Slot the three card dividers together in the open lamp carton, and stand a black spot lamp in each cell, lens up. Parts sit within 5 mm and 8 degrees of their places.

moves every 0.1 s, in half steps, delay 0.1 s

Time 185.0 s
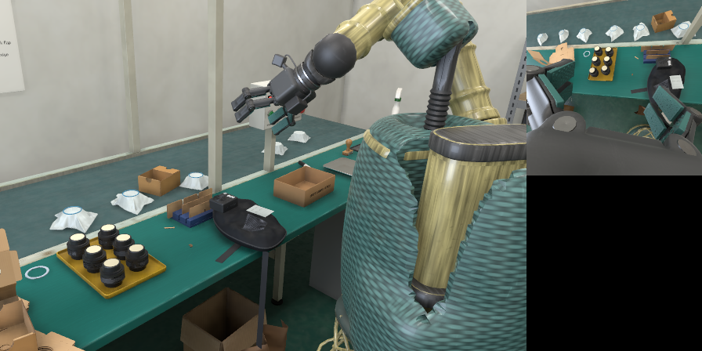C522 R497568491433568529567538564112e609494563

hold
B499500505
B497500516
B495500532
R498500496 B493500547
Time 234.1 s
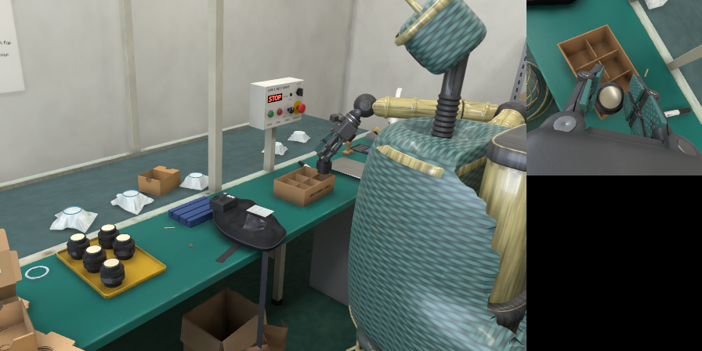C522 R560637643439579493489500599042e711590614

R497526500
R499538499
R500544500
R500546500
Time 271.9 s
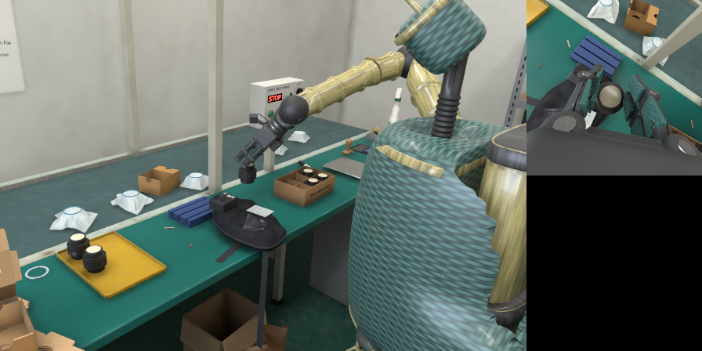C522 R494623588441576526540500592042e630549630

R568500583501512499500
R568500583501514499500e597532506
R570504581499514499500
R568508583499512499500
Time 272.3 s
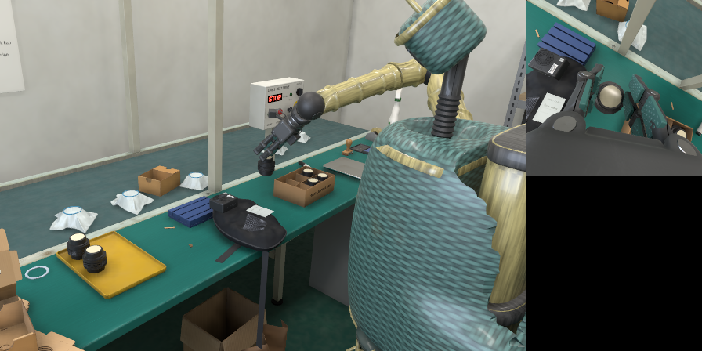C522 R509624606444577531548500587042e652556631

R567514584501512499500
R567518581501512499500
R568526580500514500500
R567530579500514500500
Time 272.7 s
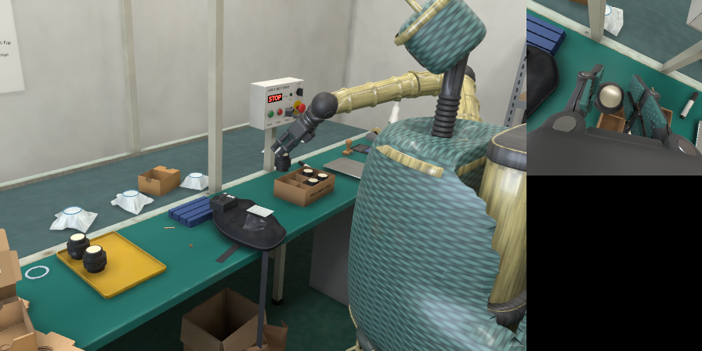C522 R522627623446577535555500583042e667562630

R562532575501512499500
R555532568501510499500e558546490
R544526550500508500500
R529516534500506500500
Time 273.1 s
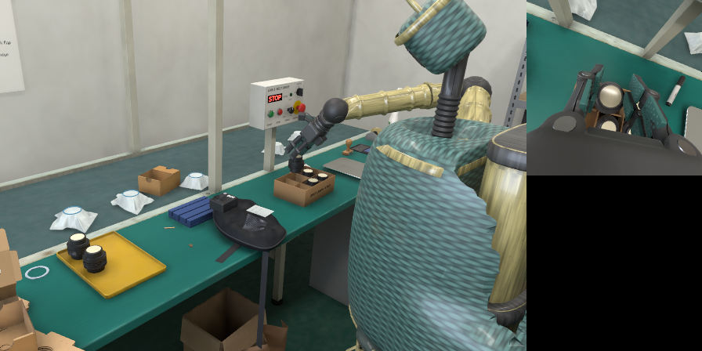C522 R536635640450577540562500578042e684574627

R514506515
hold
hold
hold
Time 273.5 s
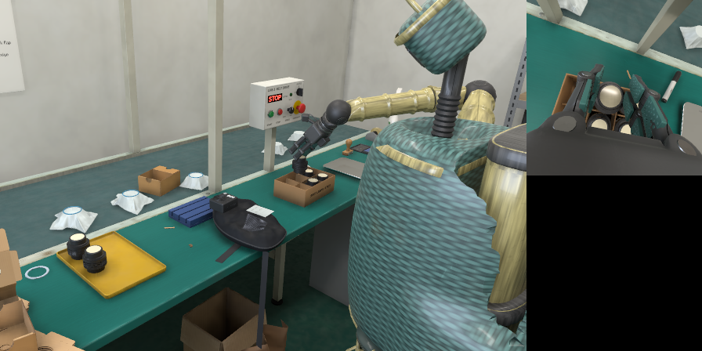C522 R538636642450577540563500577042e686575627

hold
hold
R497498497
hold
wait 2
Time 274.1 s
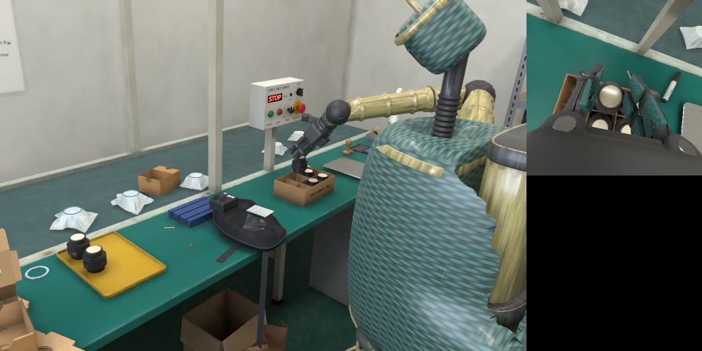C522 R538636642450577540563500577042e685575627

R500508500
R497518500
R497528500
R500538500
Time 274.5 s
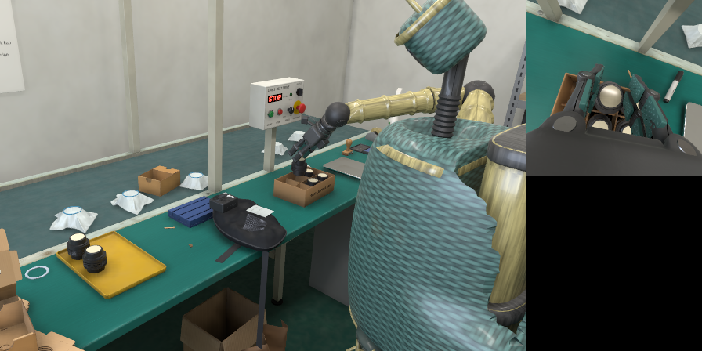C522 R537639642450577540563500577042e685576627

R501544499
R501546499
R499542499
R499534499
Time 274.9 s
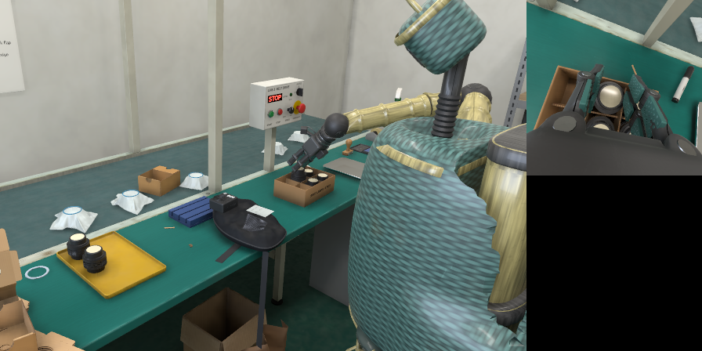C522 R537649642450577540563500577042e684578628

R501528499
R501520499
R500510497
hold
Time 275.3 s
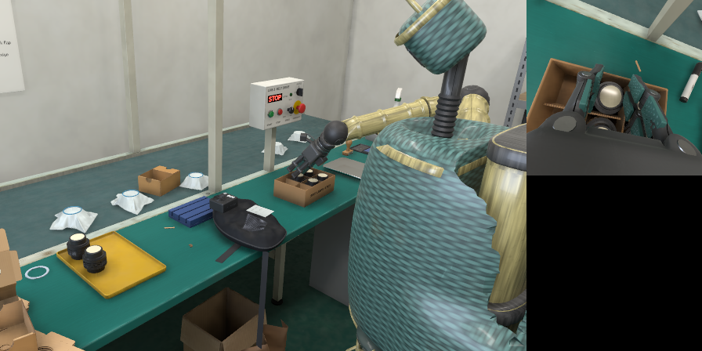C522 R537655642450577540563500577042e683580629

hold
hold
R500498500500500500510
R500500500500500500506
R499500499
